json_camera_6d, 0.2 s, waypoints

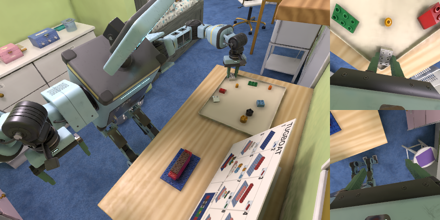R -291 169 572, 11 69 71, -66 59 -47, 110. L 394 -204 1103, 11 70 70, -99 6 9, 31. Base. Camera 718, -11 -69 -71
{"right": {"position": [-0.291, 0.169, 0.572], "rotation": [0.745, 0.418, -0.519, -0.658, 0.588, -0.471], "gripper": 0.110}, "left": {"position": [0.394, -0.204, 1.103], "rotation": [-0.022, 0.710, -0.704, -0.994, 0.059, 0.092], "gripper": 0.031}, "base": [0.000, 0.000, 0.000]}

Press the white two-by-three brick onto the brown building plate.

{"right": {"position": [-0.291, 0.170, 0.572], "rotation": [0.746, 0.418, -0.519, -0.658, 0.588, -0.471], "gripper": 0.110}, "left": {"position": [0.394, -0.204, 1.103], "rotation": [-0.022, 0.710, -0.704, -0.994, 0.060, 0.091], "gripper": 0.000}, "base": [0.000, 0.000, 0.000]}
